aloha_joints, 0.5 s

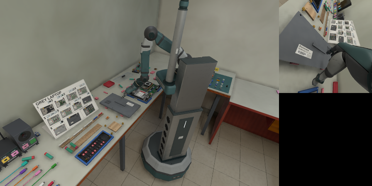R joints -76 50 133 -47 -37, 178 420 895, 40 11 -91, -25 97 0, 70, tips 15 -12 123, 15 103 125, 6 44 75. Torso joints 771. Base. Camera -920 673 1737, 77 -25 -58, -27 -96 5
[-1.318, 0.866, 2.328, -0.813, -0.653, 0.73, 0.015, -0.012, 0.123, 0.015, 0.103, 0.125, 0.006, 0.044, 0.075, 0.771, 0.000, 0.000, 0.000]

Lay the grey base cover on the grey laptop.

[-1.321, 0.866, 2.328, -0.813, -0.652, 0.73, 0.015, -0.012, 0.123, 0.016, 0.105, 0.124, 0.006, 0.044, 0.075, 0.771, 0.113, 0.016, 0.282]
